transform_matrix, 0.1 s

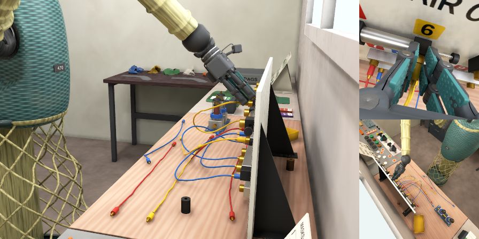R 897 -29 299, 69 5 -72, 7 -100 0, 13. Camera 1089 -1113 527, -34 90 -27, 94 35 0
matrix: 0.721 0.072 0.689 0.897 0.051 -0.997 0.050 -0.029 0.691 -0.001 -0.723 0.299; gripper: 0.013

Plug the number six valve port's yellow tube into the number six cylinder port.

matrix: 0.691 0.071 0.720 0.903 0.047 -0.997 0.054 -0.029 0.722 -0.003 -0.692 0.299; gripper: 0.000
